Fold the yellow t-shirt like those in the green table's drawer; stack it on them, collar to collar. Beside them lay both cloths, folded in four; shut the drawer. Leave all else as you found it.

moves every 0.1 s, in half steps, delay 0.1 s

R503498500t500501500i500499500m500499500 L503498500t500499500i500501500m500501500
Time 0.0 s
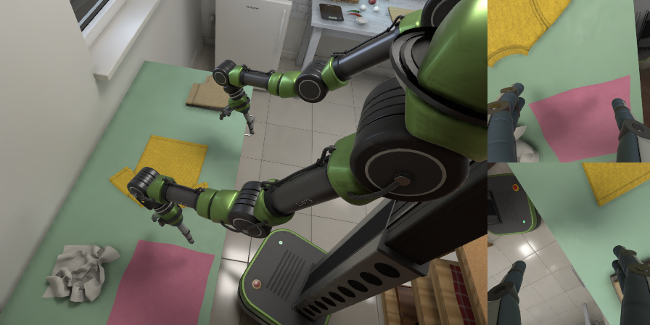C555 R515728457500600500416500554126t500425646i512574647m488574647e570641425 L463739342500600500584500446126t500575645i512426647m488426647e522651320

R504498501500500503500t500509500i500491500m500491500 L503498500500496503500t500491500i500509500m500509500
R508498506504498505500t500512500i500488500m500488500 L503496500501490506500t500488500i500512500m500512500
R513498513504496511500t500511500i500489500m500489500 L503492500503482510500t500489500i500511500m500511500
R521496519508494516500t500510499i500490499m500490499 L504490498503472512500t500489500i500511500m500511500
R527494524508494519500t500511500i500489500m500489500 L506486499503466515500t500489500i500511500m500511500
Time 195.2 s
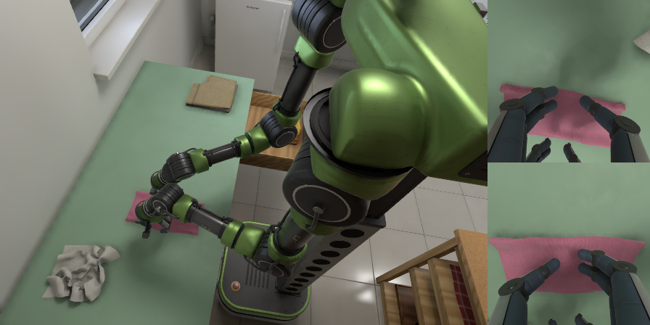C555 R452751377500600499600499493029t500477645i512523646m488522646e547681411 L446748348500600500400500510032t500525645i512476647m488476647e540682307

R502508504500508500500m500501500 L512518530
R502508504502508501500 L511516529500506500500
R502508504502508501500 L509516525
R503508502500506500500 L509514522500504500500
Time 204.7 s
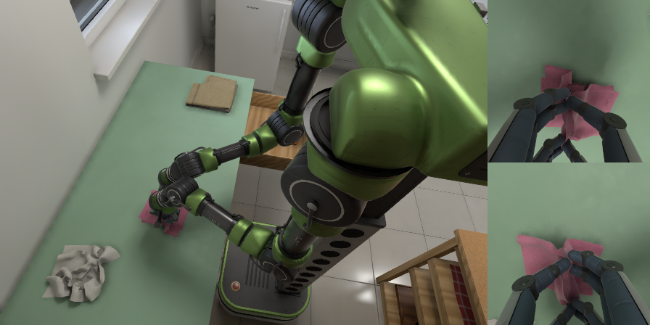C555 R458749378495600501599505485000t500494643i512507645m488507645e555682414 L454749355495600501401494514000t500506642i512493644m488493644e545681303

R516524499502500514500 L514524498502500514500
R513520500501500511500 L513520500503502510500
Rt500507497i500494498m500495498 L507512500t500495498i500504498m500504498
R504506501t500498500i500502500m500502500 Lt500503501i500497500m500497500
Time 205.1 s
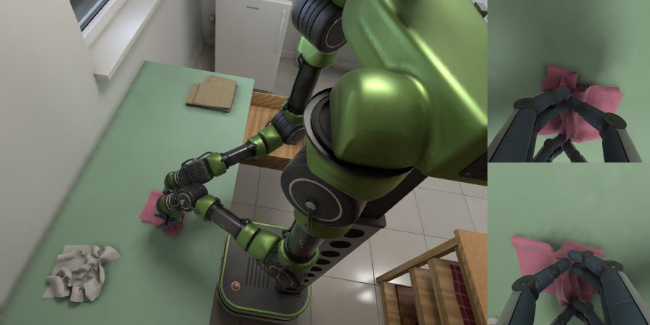C555 R460753378487599502598513486000t500494643i512507645m488507645e558682416 L456753355488599502402487515000t500506642i512493644m488493644e548681301

Rt500489502i500509501m500510502 L503502500500500503500t500512503i500490502m500490502
Rt500487502i500511501m500512501 Lt500514503i500489502m500488502
Rt500488502i500510501m500510501 Lt500512503i500490502m500490502
Li500495501
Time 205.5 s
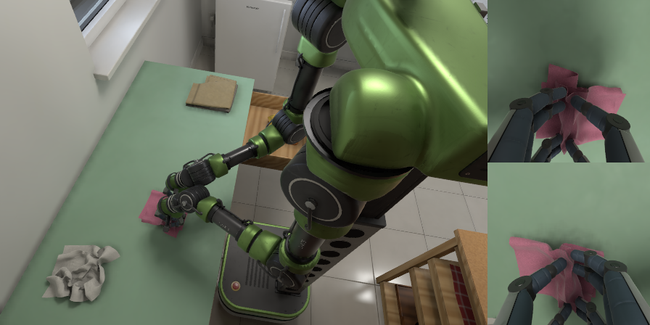C555 R460754378486599502598514486015t500484645i512515646m488516646e559682416 L457754355486599502402486515015t500516645i512484646m488484646e548681300

Rm500502501
hold
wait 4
R500490500 L500490500
R499476502 L498476499
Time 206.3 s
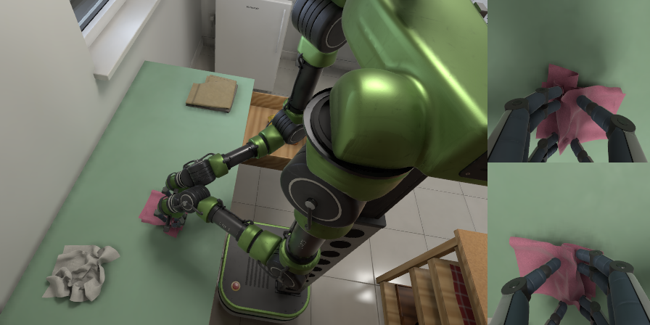C555 R460754378486599502598514486023t500480645i512519646m488519647e559682416 L457754355486599502402486515022t500520646i512481647m488481647e548681300

R493462502 L494462501
R486452505 L486452502
R472454506500500503500 L471454508499500502500
R455466513 L455466513500500503500
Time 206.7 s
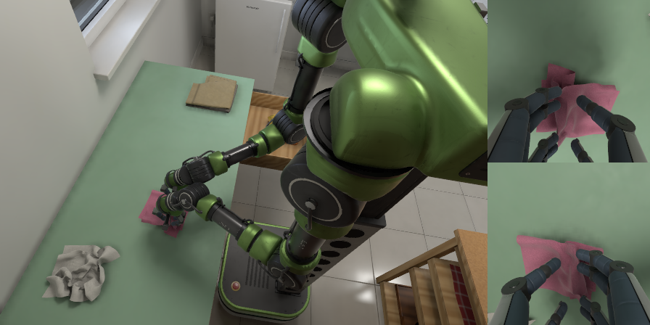C555 R459748379486599502598514486023t500480645i512519646m488519647e558682416 L455748356486599503402486515022t500520646i512481647m488481647e548681301

R444480517501500506500 L443480519499500504500
R436490521 L439490521
R443494519 L443494519499500504500
R452496516500500503500 L452496516
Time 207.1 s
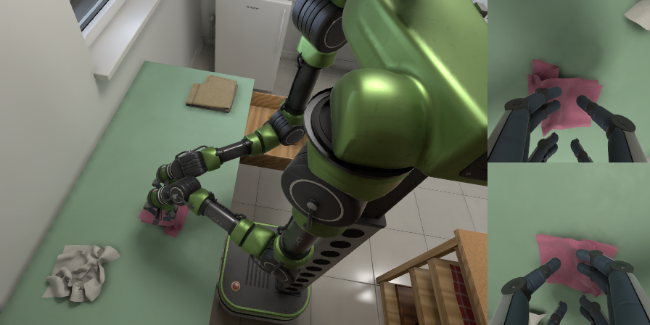C555 R449745381484599502598516486023t500480645i512519646m488519647e553681413 L446745358484599502402484515022t500520646i512481647m488481647e541682306

R469496511 L469496511
hold
L496498502502500501500
hold
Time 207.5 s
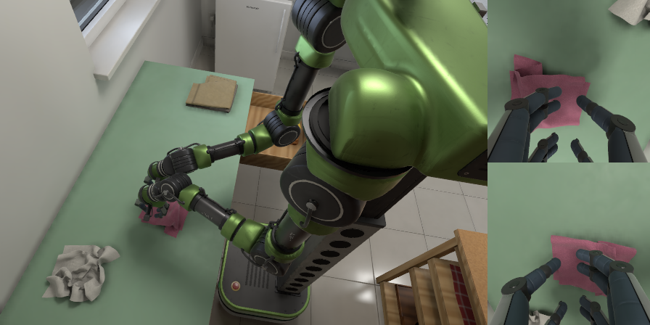C555 R444745383483599502598517486023t500480645i512519646m488519647e550681412 L441745360483599502403483515022t500520646i512481647m488481647e538681308

hold
hold
hold
R500500500 L499500502
R492506504501500506500 L489504504499500504500
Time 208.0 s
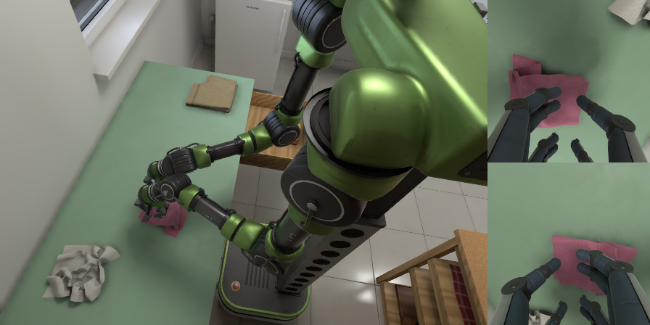C555 R444744383483599502598517486023t500480645i512519646m488519647e550681412 L441745360483599503403483515022t500520646i512481647m488481647e538681308

R481512505501500508500 L478510509501500508500
R467522510502500514500 L463520512502500514500
R456532511504500518500 L452530516504500518500
R453540515503500522500 L449538517504500521500
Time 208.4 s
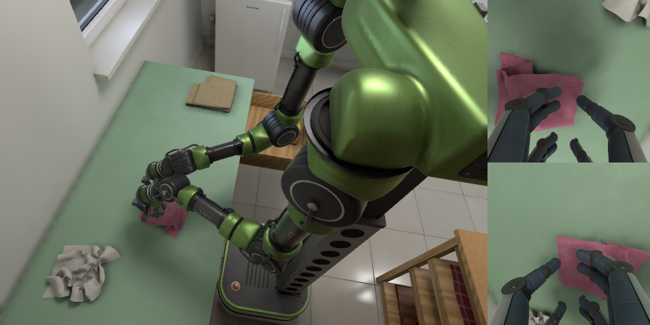C555 R439747385477597503596523486023t500480645i512519646m488519647e548681411 L436747362477597503404477514022t500520646i512481647m488481647e536681310

R457544513503500522500 L453544515503500522500
R471546508501500518500 L469546511504500518500
R485544503 L482546507503500512500
R496540502501500506500 L494540505
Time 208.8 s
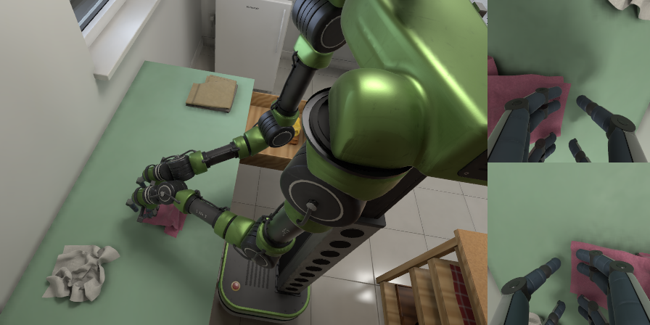C555 R433755386467594504593533486023t500479645i512519646m488519647e545681410 L429755364468594505407467514022t500520646i512481647m488481647e532681312

R500530500 L499532502500500503500
R501518498 L502520501
R501508498 L500510500
R494504501m500501500 L493504500
